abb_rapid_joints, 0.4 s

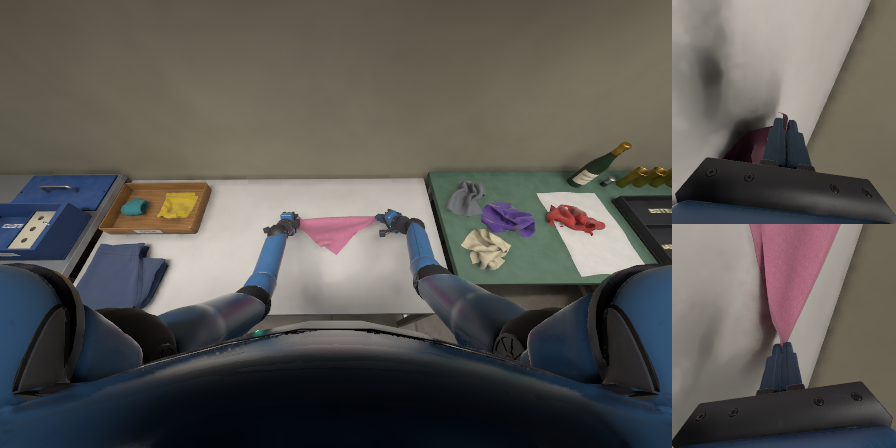R joints 11 22 40 59 -41 -5, 647 -200 54, 62 45 -65, 43 50 75, 2. L joints 0 13 54 18 -21 -104, 646 192 54, 74 -11 -67, 67 4 74, 6. Torso joints 837. Base. Head 0 60. Camera 97 0 946, 50 0 -87, 0 -100 0
T_ROB_R: MoveAbsJ [11.0,22.3,40.2,58.8,-40.5,-5.1], vmax, fine, tool0;
T_ROB_R: g_MoveTo 1.8;
T_ROB_L: MoveAbsJ [0.0,13.5,54.5,17.8,-20.9,-104.3], vmax, fine, tool0;
T_ROB_L: g_MoveTo 6.4;
Set_torso [836.6];
Set_base [0.0,0.0,0.0];
Set_head [0.0,60.0];

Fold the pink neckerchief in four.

T_ROB_R: MoveAbsJ [10.8,24.4,36.2,59.5,-39.4,-6.7], vmax, fine, tool0;
T_ROB_R: g_MoveTo 0.0;
T_ROB_L: MoveAbsJ [0.0,14.9,51.6,18.8,-19.8,-105.3], vmax, fine, tool0;
T_ROB_L: g_MoveTo 7.1;
Set_base [0.0,0.1,0.0];
